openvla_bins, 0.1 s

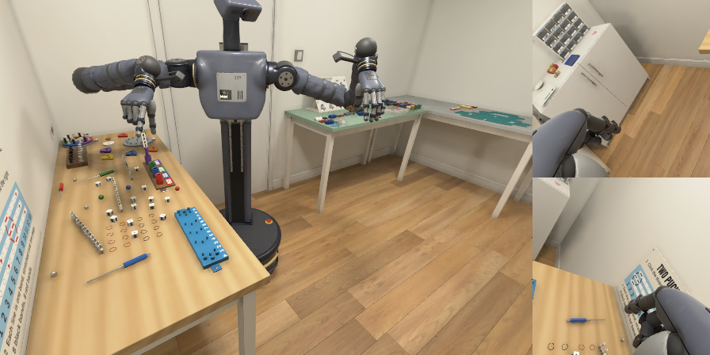R -357 -136 770, -2 97 23, 6 23 -97, 72, tips 15 -12 123, 15 105 124, 6 44 74, -10 40 66, -21 39 59. L 327 -220 889, -3 88 47, -5 -47 88, 96, tips 15 12 123, 21 -106 124, 4 -106 125, -13 -107 122, -28 -104 102. Base. Camera 530, 3 -88 -47

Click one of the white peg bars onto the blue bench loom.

123 129 132 129 121 125 146 128 131 128 128 124 128 128 128 128 128 128 128 128 128 128 128 128 128 128 128 128 255 128 128 128 128 128 128 128 128 128 128 128 128 128 128 128 128 128 128
